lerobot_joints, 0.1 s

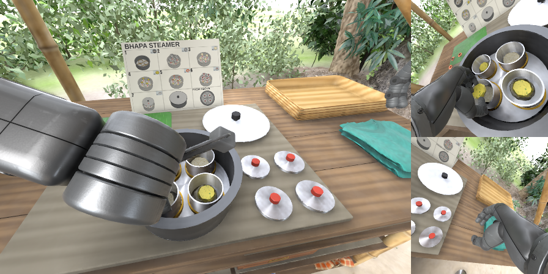R joints 130 65 -69 106 -90 104 -140, 456 -326 242, -1 0 -100, 100 0 -1, 33, tips 15 23 124, 23 71 125, 7 71 125, -10 40 66, -21 39 59. L joints 144 29 -101 135 97 -98 132, 370 113 84, 0 0 -100, -84 -54 0, 19, tips 17 -23 106, 17 -70 107, 7 -43 69, -10 -41 61, -21 -40 55. Torso joints 153. Base. Camera 192 5 380, 77 6 -63, 6 -100 -1
{"right_j1.pos": 130.3, "right_j2.pos": 65.1, "right_j3.pos": -69.2, "right_j4.pos": 105.6, "right_j5.pos": -89.9, "right_j6.pos": 103.8, "right_j7.pos": -140.1, "right_grip.pos": 34, "right_thumb_x.pos": 15.0, "right_thumb_y.pos": 23.0, "right_thumb_z.pos": 124.0, "right_index_x.pos": 23.4, "right_index_y.pos": 70.7, "right_index_z.pos": 125.1, "right_middle_x.pos": 6.5, "right_middle_y.pos": 70.9, "right_middle_z.pos": 124.9, "right_ring_x.pos": -9.7, "right_ring_y.pos": 40.1, "right_ring_z.pos": 66.4, "right_little_x.pos": -20.9, "right_little_y.pos": 38.8, "right_little_z.pos": 59.4, "left_j1.pos": 144.3, "left_j2.pos": 28.7, "left_j3.pos": -101.0, "left_j4.pos": 134.7, "left_j5.pos": 96.8, "left_j6.pos": -97.7, "left_j7.pos": 132.1, "left_grip.pos": 20, "left_thumb_x.pos": 16.8, "left_thumb_y.pos": -22.6, "left_thumb_z.pos": 106.0, "left_index_x.pos": 16.9, "left_index_y.pos": -70.1, "left_index_z.pos": 107.2, "left_middle_x.pos": 6.5, "left_middle_y.pos": -43.5, "left_middle_z.pos": 68.6, "left_ring_x.pos": -9.8, "left_ring_y.pos": -41.0, "left_ring_z.pos": 61.0, "left_little_x.pos": -21.4, "left_little_y.pos": -40.2, "left_little_z.pos": 55.3, "t1.pos": 153.3, "forward.pos": 0.0, "left.pos": 0.0, "turn_left.pos": 0.0}

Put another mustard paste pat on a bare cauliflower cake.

{"right_j1.pos": 130.3, "right_j2.pos": 65.1, "right_j3.pos": -69.2, "right_j4.pos": 105.7, "right_j5.pos": -89.8, "right_j6.pos": 103.8, "right_j7.pos": -140.1, "right_grip.pos": 35, "right_thumb_x.pos": 15.1, "right_thumb_y.pos": 22.4, "right_thumb_z.pos": 124.1, "right_index_x.pos": 23.4, "right_index_y.pos": 70.9, "right_index_z.pos": 125.2, "right_middle_x.pos": 6.5, "right_middle_y.pos": 71.1, "right_middle_z.pos": 124.9, "right_ring_x.pos": -9.8, "right_ring_y.pos": 40.1, "right_ring_z.pos": 66.5, "right_little_x.pos": -21.5, "right_little_y.pos": 38.8, "right_little_z.pos": 59.0, "left_j1.pos": 143.7, "left_j2.pos": 28.5, "left_j3.pos": -101.5, "left_j4.pos": 135.2, "left_j5.pos": 96.1, "left_j6.pos": -97.4, "left_j7.pos": 132.8, "left_grip.pos": 18, "left_thumb_x.pos": 16.9, "left_thumb_y.pos": -24.0, "left_thumb_z.pos": 105.6, "left_index_x.pos": 16.7, "left_index_y.pos": -68.1, "left_index_z.pos": 106.5, "left_middle_x.pos": 6.5, "left_middle_y.pos": -43.5, "left_middle_z.pos": 69.0, "left_ring_x.pos": -10.1, "left_ring_y.pos": -40.5, "left_ring_z.pos": 61.3, "left_little_x.pos": -21.1, "left_little_y.pos": -40.1, "left_little_z.pos": 55.2, "t1.pos": 153.4, "forward.pos": 0.0, "left.pos": 0.1, "turn_left.pos": 0.0}
